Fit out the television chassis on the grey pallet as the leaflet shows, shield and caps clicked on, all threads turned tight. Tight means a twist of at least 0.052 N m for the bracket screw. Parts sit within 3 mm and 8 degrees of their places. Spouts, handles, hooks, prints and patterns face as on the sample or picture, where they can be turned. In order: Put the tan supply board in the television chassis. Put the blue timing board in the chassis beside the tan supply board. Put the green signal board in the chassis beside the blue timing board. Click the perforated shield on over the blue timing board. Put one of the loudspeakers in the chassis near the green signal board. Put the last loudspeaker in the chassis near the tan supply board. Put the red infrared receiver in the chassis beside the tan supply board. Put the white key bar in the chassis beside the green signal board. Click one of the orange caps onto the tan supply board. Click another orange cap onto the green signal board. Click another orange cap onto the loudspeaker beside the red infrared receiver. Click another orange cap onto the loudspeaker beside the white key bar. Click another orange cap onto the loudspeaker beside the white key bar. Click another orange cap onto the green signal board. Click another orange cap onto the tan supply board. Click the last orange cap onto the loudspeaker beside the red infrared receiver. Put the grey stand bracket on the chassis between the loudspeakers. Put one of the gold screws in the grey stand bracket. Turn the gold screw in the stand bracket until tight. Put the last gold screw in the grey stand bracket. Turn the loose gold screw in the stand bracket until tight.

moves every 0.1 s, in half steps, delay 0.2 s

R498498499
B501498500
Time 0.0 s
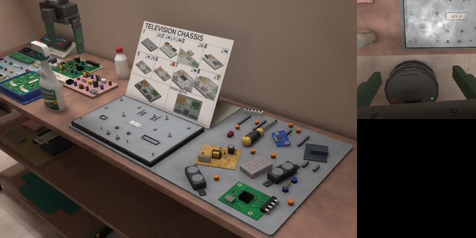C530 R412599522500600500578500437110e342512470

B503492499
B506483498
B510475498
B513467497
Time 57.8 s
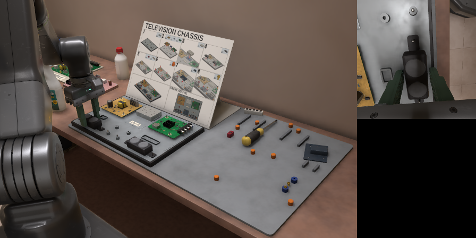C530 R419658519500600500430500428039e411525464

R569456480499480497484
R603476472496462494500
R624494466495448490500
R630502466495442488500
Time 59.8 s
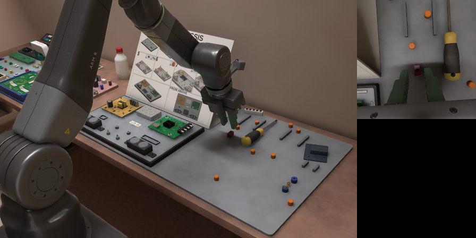C530 R524655495520595523575500433023e465526449

hold
R500506500
R501522503
R501530503
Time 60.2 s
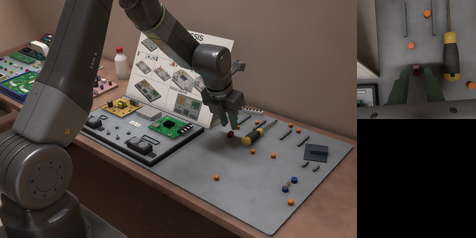C530 R524655494520595523575500433023e465526449

R500528500
R498518499500498500485
hold
hold
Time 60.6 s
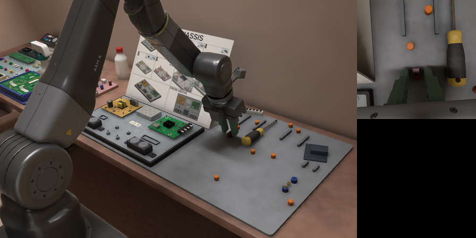C530 R524660495520595523575500433023e467529452

R501498498
hold
hold
R498490499501500498497
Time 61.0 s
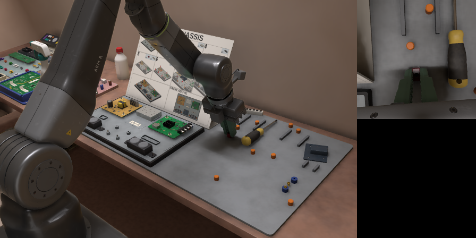C530 R524661495520595523575500434010e468530452

R498474499501500498497
R489456503500498500497
R470446509500496500500
R439452520500484500500
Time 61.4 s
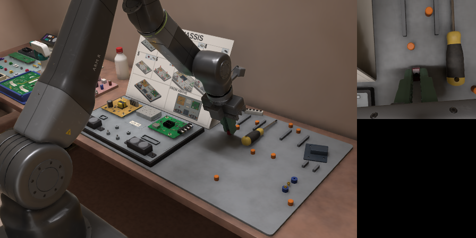C530 R524659495521595523575500434010e466528451

R407470533500464500500
R387488539500452500500
R377496543500444500500
R375500544499440502500
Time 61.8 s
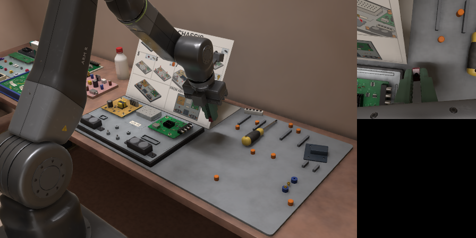C530 R508649501516595527586500450010e457521448

R375502542499440502500
R375502542502440501500
R375502542502438501500
R374500540499438502500
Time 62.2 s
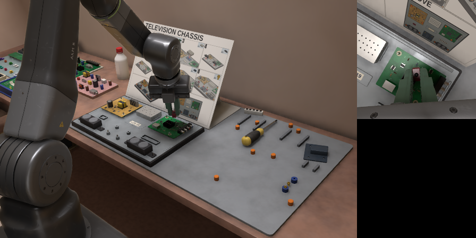C530 R484650509505595530599499486010e445519450

R374500540499438502500
R376502540499440502500
R378502539499440502500
R388504536502444501500
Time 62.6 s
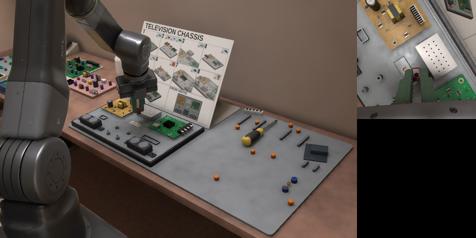C530 R454650519489595528593499538010e435519454

R402506530502454501500
R430512522499468502500
R463518511499484502500
R486516504
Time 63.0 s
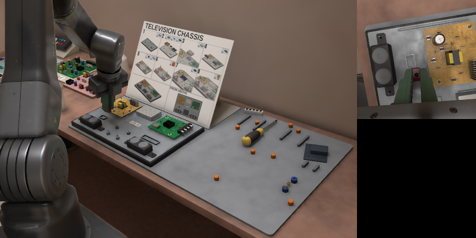C530 R432651526480595523574499567010e425521459

R496506501
R498500499502500501500
R501498498
hold
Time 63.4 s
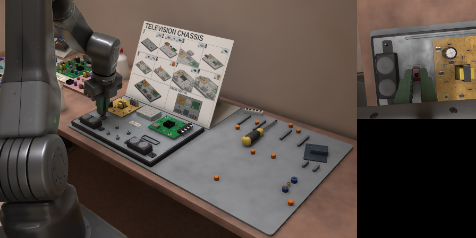C530 R427655528478595521569500572010e423524462

R501500498
R501504498
R501508496
R501508496
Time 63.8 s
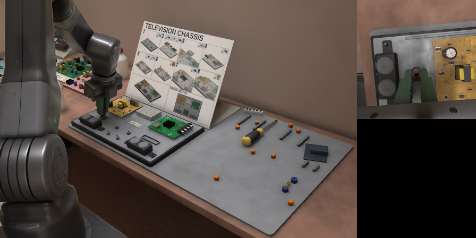C530 R427655528478595521569500573010e423524462

R501508498
R501508498
R501508498
hold
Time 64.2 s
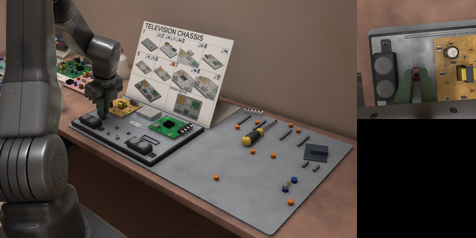C530 R427657528478595521569500572010e423525464

hold
R501498498500500500507
hold
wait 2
R501496498
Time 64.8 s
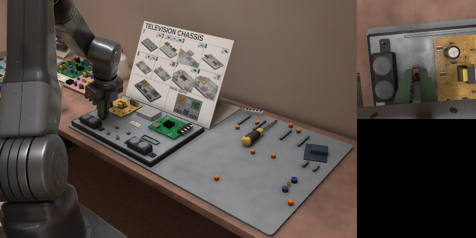C530 R427658528478595521569500573014e423526464

R501480498
R504464495
R528456486
R557458474501500498539
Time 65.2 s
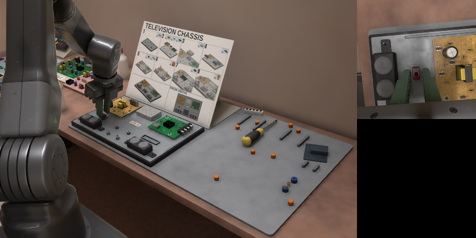C530 R427655528478595521569500573017e423525463

R591472460
R611488449501502498500
R620496448501502496500
R622498447
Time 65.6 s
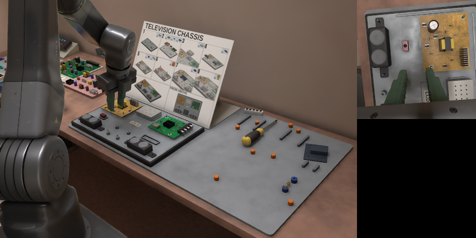C530 R443648521479595522569499572039e429520456

R623500445499500496500
R623500445499500496500
R620500446501500496500
R622500447502500494500
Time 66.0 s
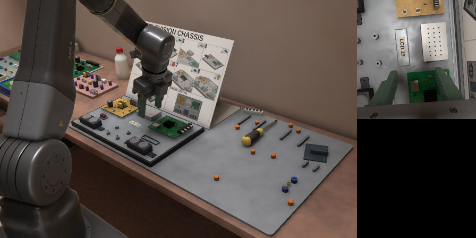C530 R470648510481596522569497572056e443519451

R622498447500500494500
R620498448499500496500
R621500455501500496500
R624502466501500496500
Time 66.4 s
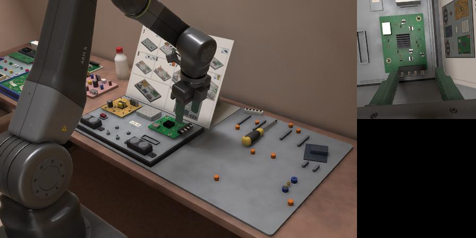C530 R497648498484596523569494572056e457521447

R622506499500500494500
R619508536
R603510571499500496500
R587514591502502494500
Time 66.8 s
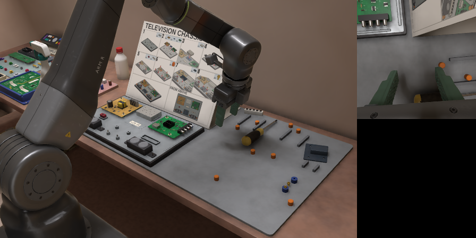C530 R524649495486596523569492572056e471527445

R569514591
R557514577501500496500
R537518554
R518518529
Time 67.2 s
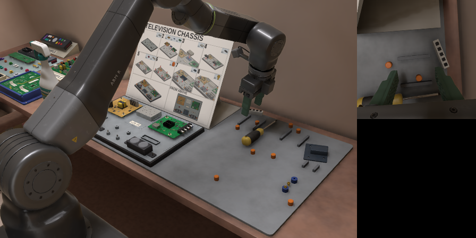C530 R543652513489597523569491572056e482543455

R506510513
hold
hold
hold
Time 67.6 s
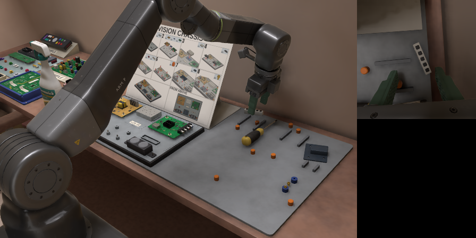C530 R547655519489597524569490572056e486552460

hold
hold
R496498499
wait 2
R498498499
hold
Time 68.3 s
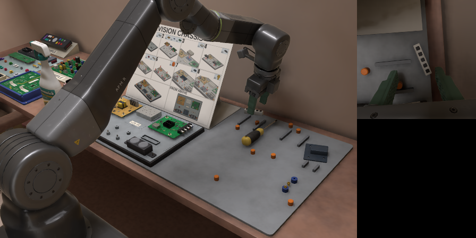C530 R547655519490597524569490572056e486552460

R500500500
R501514503
R504526506
R503528505
R500522500
R499510497
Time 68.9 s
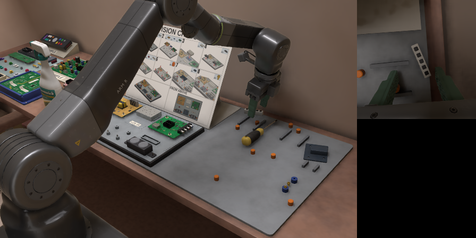C530 R548658520489597524569490572056e487554461

hold
R498500499
R498500499500500500460
R500498500500500500460
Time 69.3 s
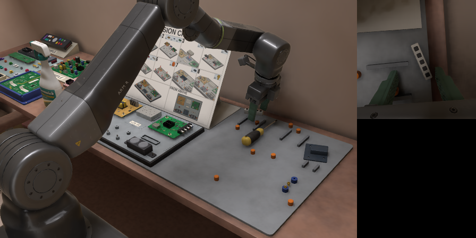C530 R548661520489597524569490572056e487556462

R500498500500500500460
R499500497500500500464
hold
R498498499
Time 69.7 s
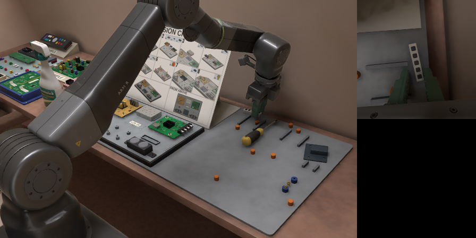C530 R548662520489597524569490572016e488556462

hold
hold
hold
hold
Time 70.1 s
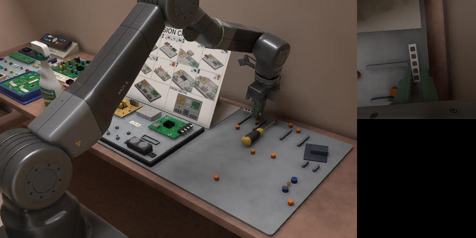C530 R548662520489597524569490572011e488556462

hold
R498498499500500500497
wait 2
R499480497
R497460495
R483446480
R467446458
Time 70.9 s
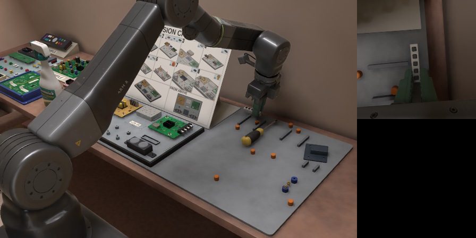C530 R548660520489597524569490572010e487555462

R445460430497500501500
R426478409
R413490403497500503500
R406498407497500503500
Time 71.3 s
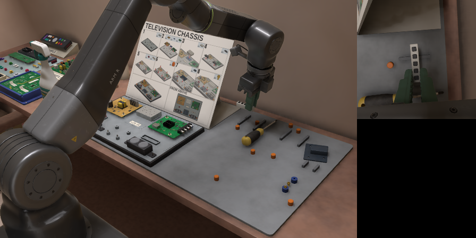C530 R539650508489597523569491572010e481542455

R394502424495500503500
R381502445495500503500
R371502469497500503500
R368502487497498503500
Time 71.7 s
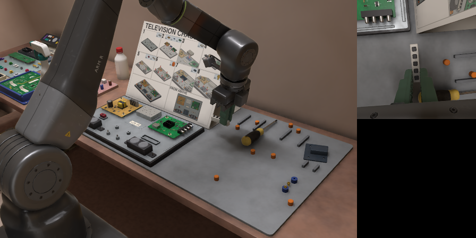C530 R517649490488597521569493572010e470526445

R367502497494498504500
R372504501
R387506500497500503500
R406508499
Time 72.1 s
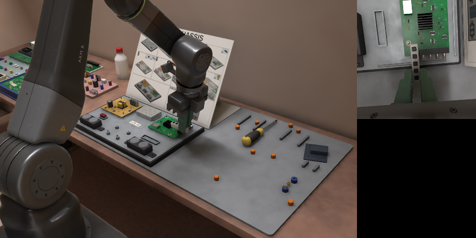C530 R488650487485597518569497573010e455518443

R439516500
R469520499499500502500
R490514499
hold
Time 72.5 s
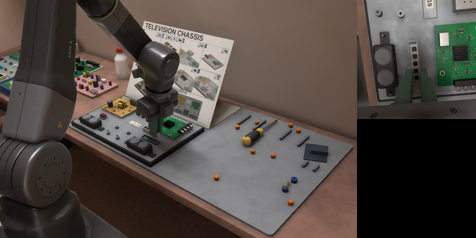C530 R470653487485597517569498572010e446515444

hold
hold
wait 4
R501502498
R501506498
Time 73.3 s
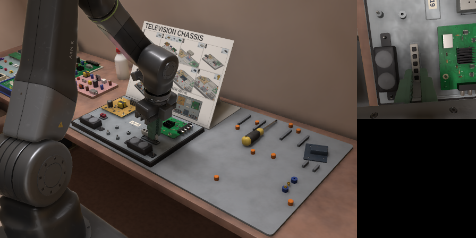C530 R470654488484597517569499572010e446516445

R500508500
R500508500
R501510498
R499510497
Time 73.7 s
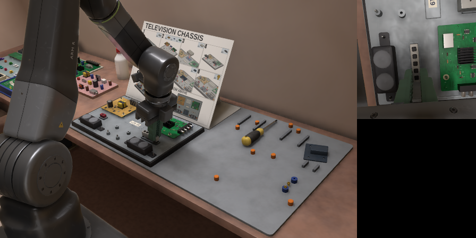C530 R470656488484597517569499573010e446517446

R501498498
R498498499
R498500499
hold
hold
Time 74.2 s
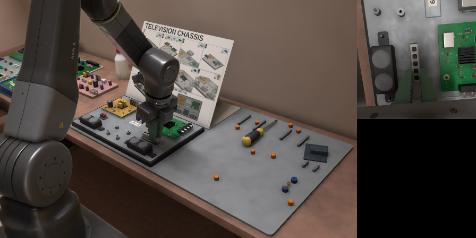C530 R470657488484597517569499572010e447518447

hold
hold
R499498497
R499496497
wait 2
R500500500
R500506500500502500500
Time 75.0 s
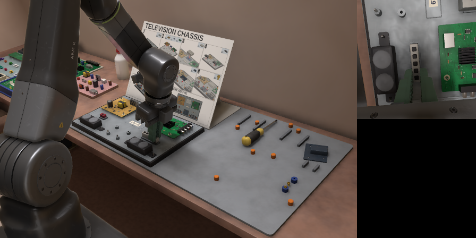C530 R470656487484597517569499572010e447517447

R498510499
R499508497
R500500500
hold
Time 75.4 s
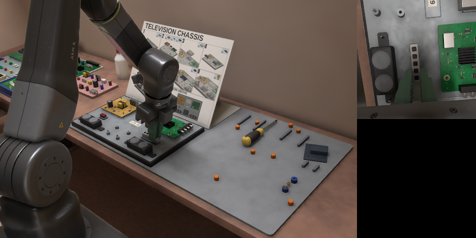C530 R470657488484597517569499572010e447518447

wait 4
R499500497
R499498497
hold
R498500499
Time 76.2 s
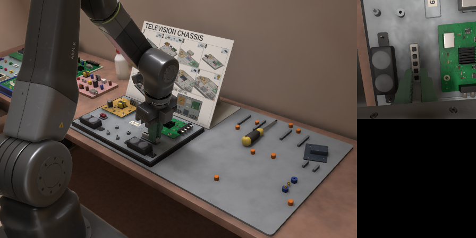C530 R470657488484597517569499572010e447518447

R498504499
R498506499
R499508497
hold
R500500500
hold
R498500499
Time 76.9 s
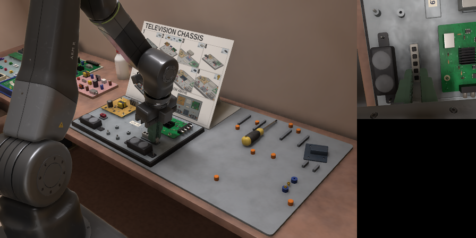C530 R470657488484597517569499572010e447518447

hold
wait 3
R499500497
R499502497
R501504498
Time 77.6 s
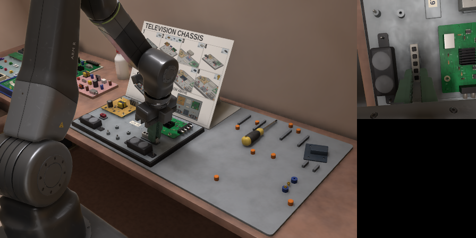C530 R470657488484597517569499572010e447518447

R501504498
hold
hold
R499498497500500500507
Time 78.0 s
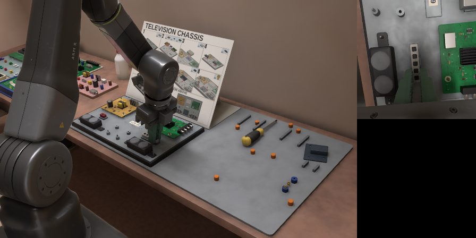C530 R470658488484597517570499572010e447518448

hold
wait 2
R500496500
R500480500
R507464498
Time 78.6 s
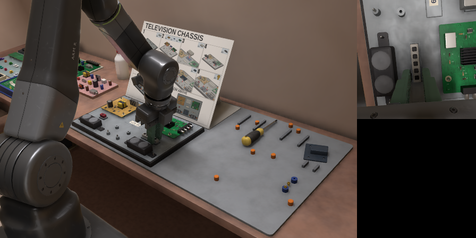C530 R470658488484597517569499572017e447518448

R527458500500506500500
R558464504498516499507
R591478506499534497500
R615492507497552497500
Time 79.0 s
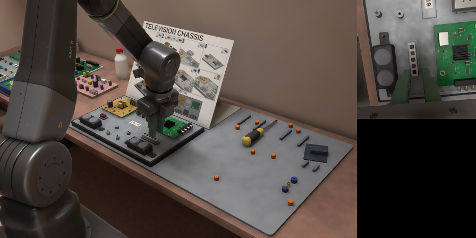C530 R472651488484597517571499571017e446515443

R625502509496562499500
R627504509496564499500
R628504507494564498500
R628504507494566498500
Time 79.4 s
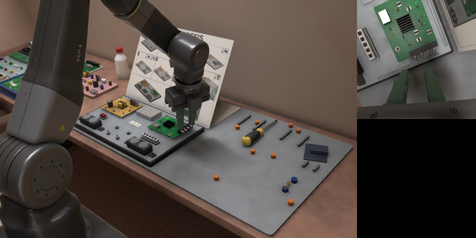C530 R492649489491598519588500547024e456518443

R628506507494566498500
R627506505496566499500
R626504507496566499500
R626504507496566501500
